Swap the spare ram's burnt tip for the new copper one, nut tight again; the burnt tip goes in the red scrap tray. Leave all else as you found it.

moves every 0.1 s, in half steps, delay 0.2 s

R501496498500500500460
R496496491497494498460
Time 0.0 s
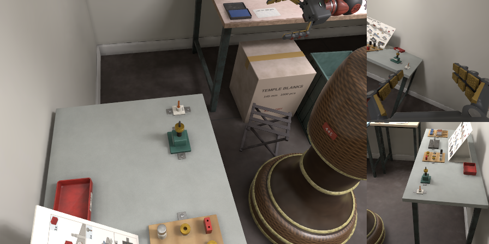C552 R580630462405507471470458586132e649522471

R488498481493486493460
R478498470488478488500
R472498462486472484500
R469498458487470483460
R469498458488470481460
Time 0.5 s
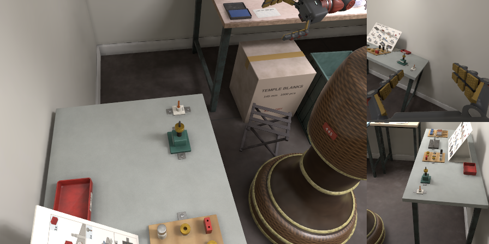C552 R578630459408510462461464585131e646520470

R471498459490470478460
R471498459491470476460
R472498457492472474460
R470498456495472474460
R469496458498474473463
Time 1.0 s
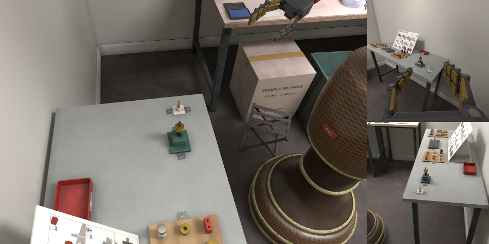C552 R568630448427521435432485571086e635517465

R469498458501474472500
R472500457501476472500
R470500456503476472500
R469500455507478469500
R469500455510480469500
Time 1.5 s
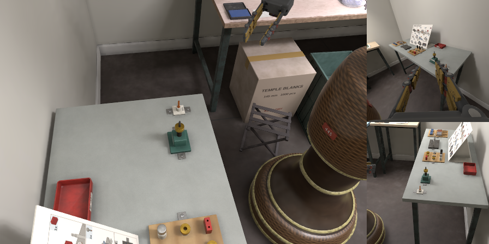C552 R560631437452536420416507553044e623513458

R469500455512482470500
R467500454514484469500
R465502453517486468500
R464504452519488469500
R464504452522490471500
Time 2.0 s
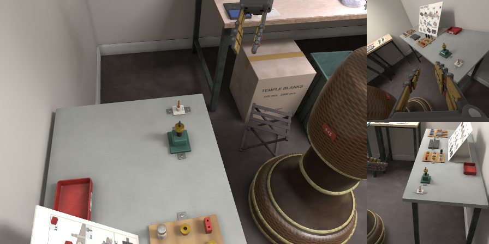C552 R550632425480554418413528540044e613510446

R463506449524492472500
R461506448527496474500
R461506448529498476500
R459506449530502478500
R458508446531504479500
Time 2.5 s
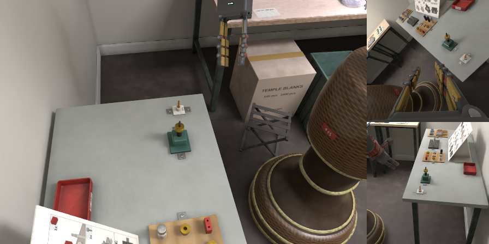C552 R539635413503573431419542541044e603508433

R458510446534508483500
R456510445534510486500
R457512443535514489500
R454514444535516493500
R454514444533518496500
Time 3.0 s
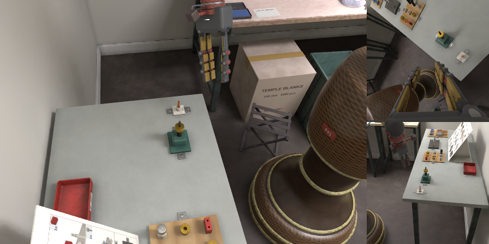C552 R528638401514587452428542555044e596508418

R454514444532522498500
R453514443531524503500
R453514443531524507500
R455516442530526509500
R454516444526526511500
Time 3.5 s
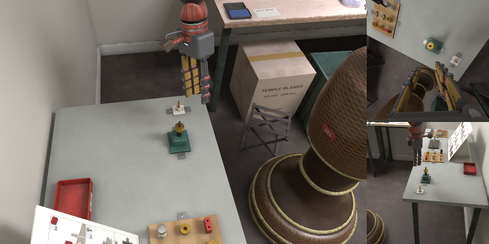C552 R514643385511597480443523579044e590511403

R459512452520524512500
R469508462516520512500
R481504477509512508500
R494500491504506505500
hold
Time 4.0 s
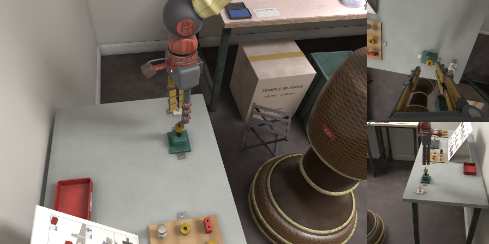C552 R503647373501600499459501591044e586516390

hold
hold
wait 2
R503494502
hold
hold
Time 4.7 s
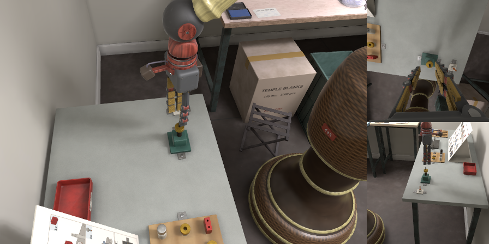C552 R502647373500600500461500592044e586516388

hold
R503502502
R505522508500502500500
R506544513500502500496
R504552512500502500500
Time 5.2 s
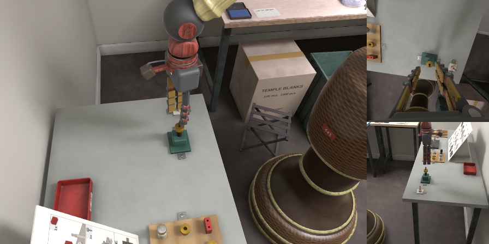C552 R502647373500600500461500592044e586516388

R503550507
R502540501
R504532500500500500500
R502516501
R502504501
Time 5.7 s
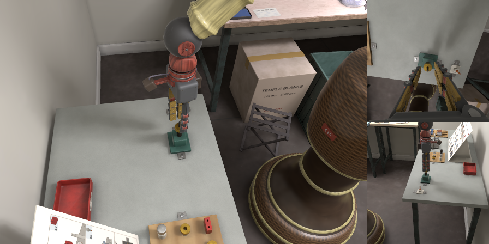C552 R503660375500600500462500592040e582522388

hold
R503496499500500500460
hold
R502498501
hold
hold
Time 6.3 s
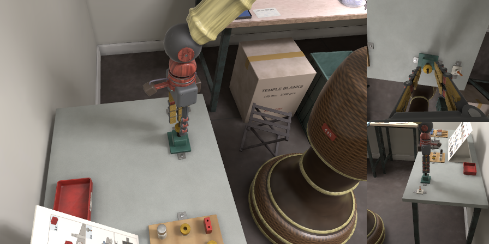C552 R503662375500600500462500592040e581523388

hold
hold
hold
hold
hold
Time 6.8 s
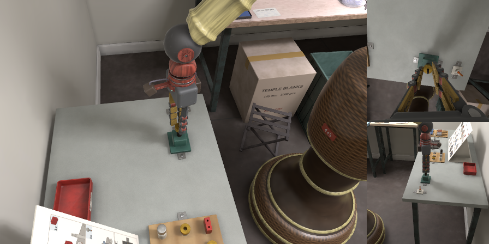C552 R503662375500600500462500592027e580524388

hold
hold
R502496501500454500500
R502496501500408500500
R502496501499386502500
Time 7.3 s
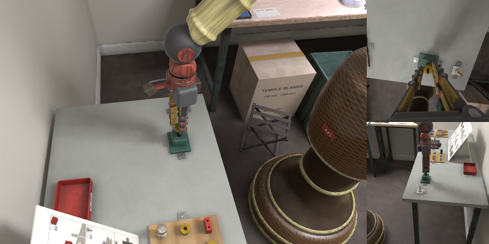C552 R503662375500600500459500591026e581524388

R502496501499386502500
R502496501500386500500
R502496501500384500500
R502496501500384500500
R502496501500384500500
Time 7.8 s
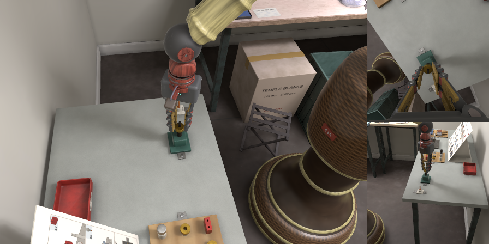C552 R503662375500600500401500514026e581524388

R503496502499386502500
R503496502499386502500
R503496502500384500500
R504498500500384500500
R504498500500384500500
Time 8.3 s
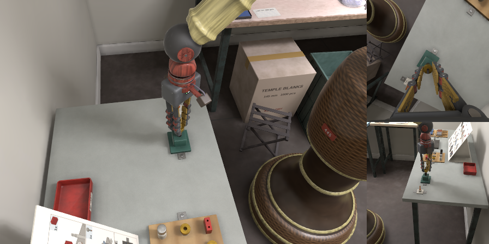C552 R503662375500600500438500422026e581524388

R504498500500384500500
R503498502500384500500
R503498502500386500500
R503498502500386500500
R503498502500384500500
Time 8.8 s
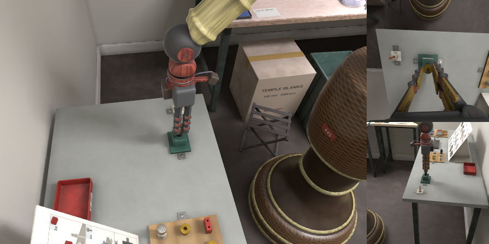C552 R503662375500600500537500407026e581524388

R503498502500384500500
R503498502500386500500
R503498502500386500500
R503498502500384500500
R503498502500384500500
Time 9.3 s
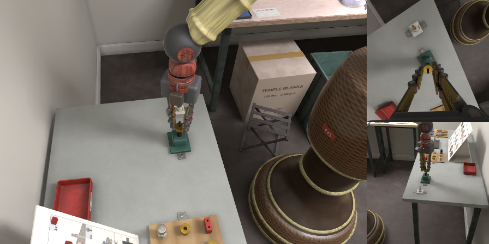C552 R503662375500600500599500484026e581524388

R503498502500384500500
R502498504500384500500
R502498504499384502500
R502498504499386502500
R502498504500394500510
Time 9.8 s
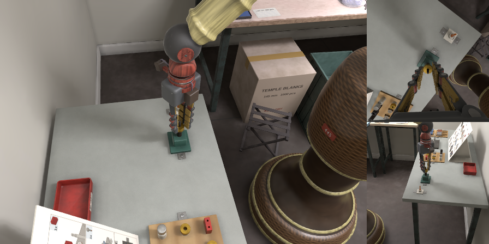C552 R503662375501600500563500578026e581524388

R503498502500430500509
R503498502499472502500
R502498501499494502500
R502498501500506500500
R502498501500546500500
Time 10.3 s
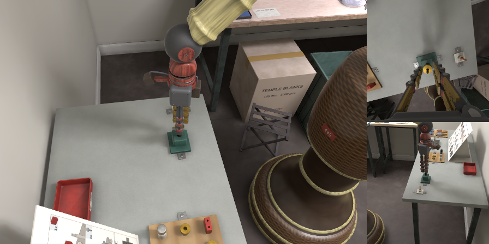C552 R503662375500600500506500600036e581524389

R502498501500588500500
R502496501500610500500
R502496501500616500500
R503496499500616500500
R503496499500616500500
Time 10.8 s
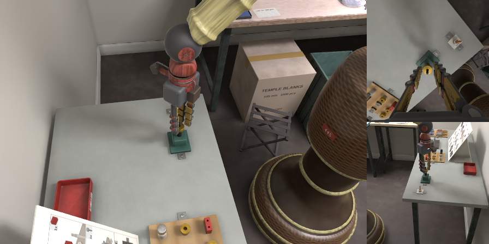C552 R503662375500600500563500578035e581524389

R502496501500614500500
R502496501500614500500
R502496501500616500500
R503496499498616499500
R503496499498616499500
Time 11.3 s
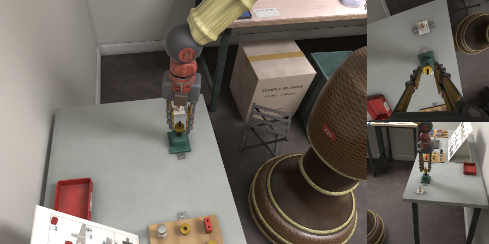C552 R503662375500600500599500485035e581524389

R502496501500614500500
R502496501501614498500
R502498501500616500500
R502498501500616500500
R502496501500614500500
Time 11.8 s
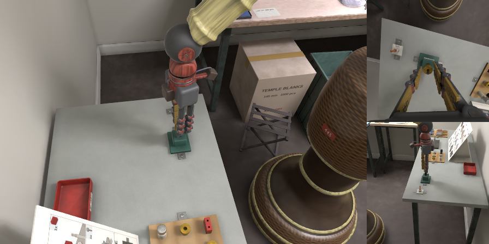C552 R503662375500600500537500407035e581524388

R502496501500614500500
R503496499500616500500
R503496499500616500500
R500496500500616500500
R502496501500614500500
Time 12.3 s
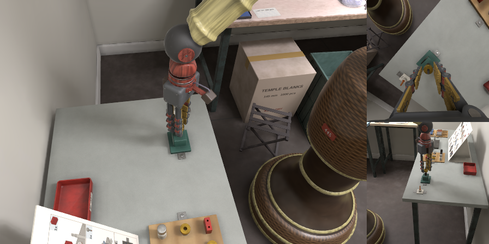C552 R503662375500600500438501422035e581524388

R502496501500614500500
R502496501499616502500
R502498501499616502500
R503498499500616500500
R503496499500614500500
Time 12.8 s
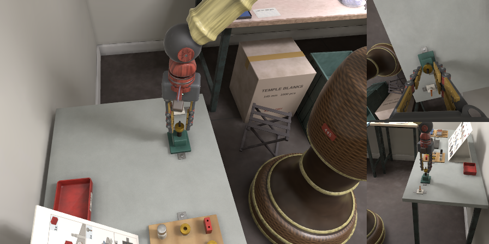C552 R503662375500600500400500504035e581524389

R503496499500614500500
R502496501500608500465
R502498501500570500500
R502498501500528500500
hold
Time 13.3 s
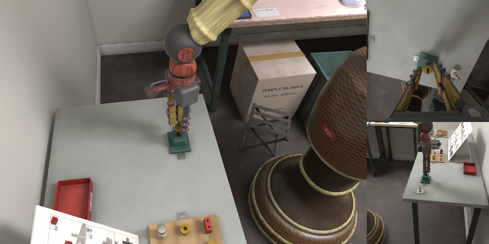C552 R503662375500600500451500587035e582524388

hold
hold
hold
hold
hold
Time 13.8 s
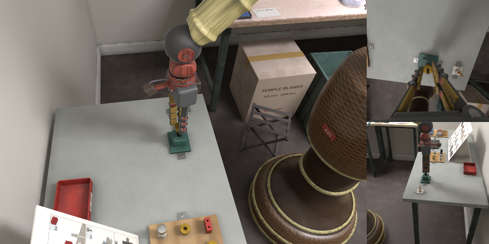C552 R503663375500600500462500593027e581525388

R502496501500454500500
R502496501500408500500
R502496501500386500500
R502496501500384500500
R502496501499384502500
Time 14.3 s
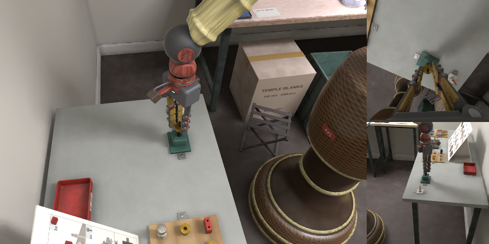C552 R503662375500600500435500576026e581525388

R502496501499386502500
R502496501500386500500
R502496501500384500500
R502496501500384500500
R503496502500384500500
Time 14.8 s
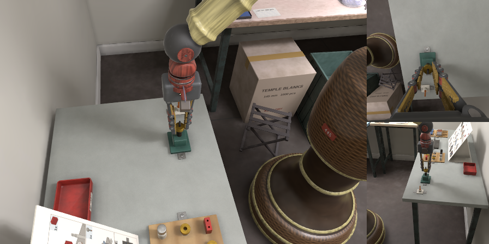C552 R503662375500600500404500473026e581525389

R503496502499384502500
R503496502499386502500
R503496502500386500500
R503496502500384500500
R503496502500384500500
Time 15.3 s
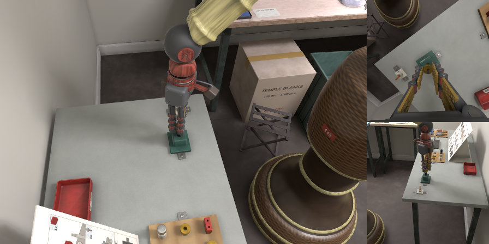C552 R503662375500600500475500403026e582525389

R503496502500384500500
R503496502500386500500
R503496502500386500500
R503498502500384500500
R503498502500384500500
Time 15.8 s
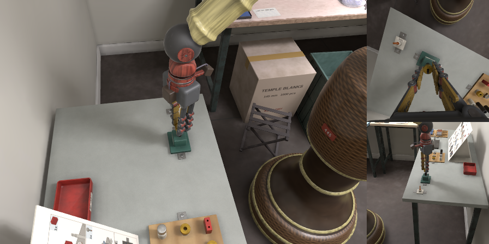C552 R503662375500600500571500429026e582525389

R503498502500384500500
R503498502500384500500
R503498502500384500500
R503498502500386500500
R503498502500386500500
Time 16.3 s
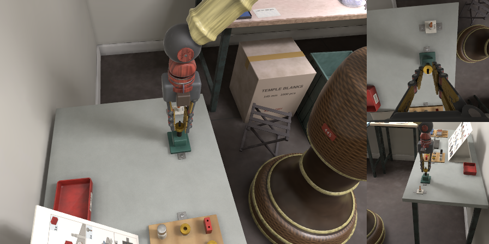C552 R503662375500600500597500526026e582525389

R503498502499384502500
R503498502499384502500
R502498504500392500510
R502498504500430500509
R503498502499472502500
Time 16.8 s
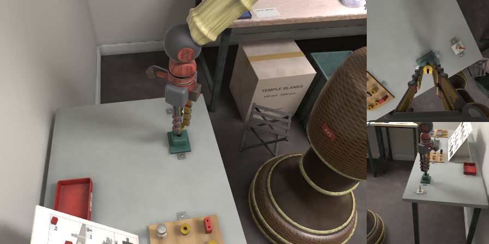C552 R503662375500600500527500596026e582525389

hold
R503498502500508500500
R501498503500546500500
R500496500500588500500
R502496501500610500500
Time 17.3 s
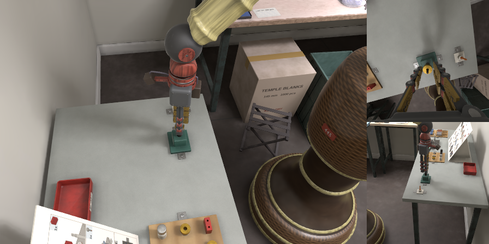C552 R503662375500600500511500599035e582525389

R503496499500616500500
R502496501500616500500
R502496501500616500500
R502496501500614500500
R503496499500614500500
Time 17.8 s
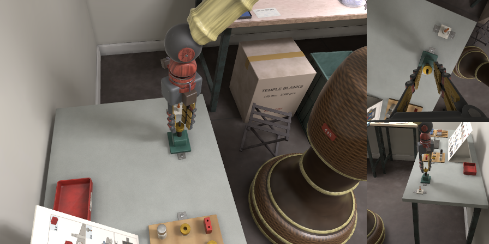C552 R503662375500600500584500554035e582525389

R501496498500616500500
R500496500500616500500
R502498501500616500500
R503498502500614500500
R502496501500614500500
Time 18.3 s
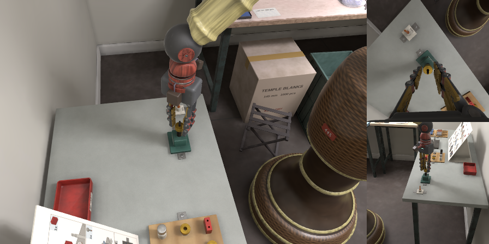C552 R503662375500600500589500455035e582525389

R502494501500616500500
R502496501500616500500
R503498499500614500500
R503496499500614500500
R502496501500616500500
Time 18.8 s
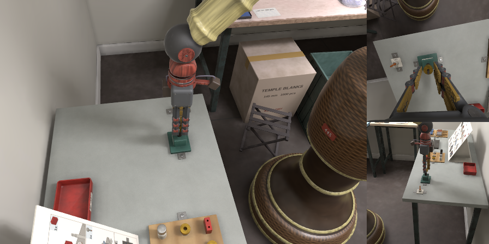C552 R503662375500600500496501400035e582525389

R502496501500616500500
R502498501500616500500
R503496499499614502500
R504496500499614502500
R503496502500616500500
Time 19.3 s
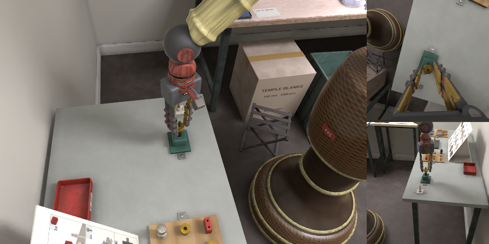C552 R503662375500600501412501453035e582525388

R502498501500616500500
R500498500500616500500
R503496499500614500500
R502496501500614500500
R502496501500608500465
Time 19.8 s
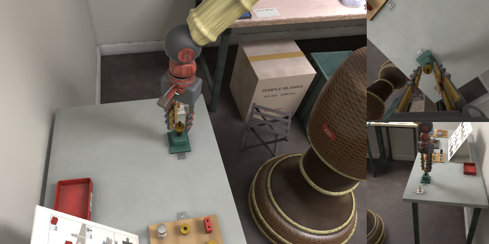C552 R503663375500600500410500544035e582525389

R502496501500570500500
R503496499500528500500
hold
hold
hold
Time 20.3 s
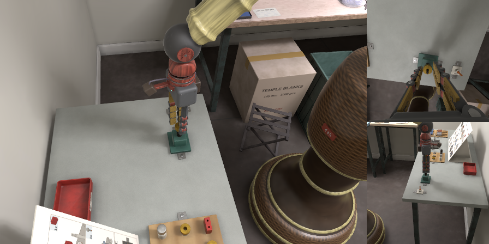C552 R503662375501600500462500593029e582525389

hold
hold
R503498502499454502500
R503498502499408502500
R503498502500386500500
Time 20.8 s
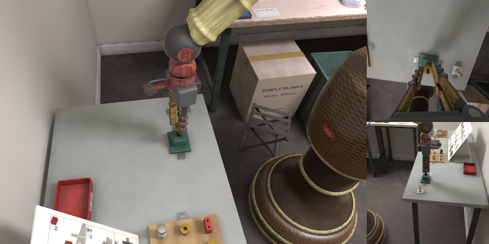C552 R503662375501600500462500593026e582525389

R502498501500384500500
R502498501500384500500
R502498501500384500500
R502498501500386500500
R502498501499386502500
